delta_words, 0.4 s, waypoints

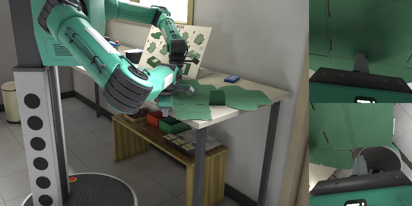R 46 485 1183, 1 90 43, -2 43 -90, 0. L 102 468 1410, 0 100 0, -3 0 -100, 0. Base. Camera 483, 0 35 94, 100 0 0

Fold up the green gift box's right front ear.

R left 1 up 2 away 10 open 1 L down 7 tipaway 0 open 1 B500500500
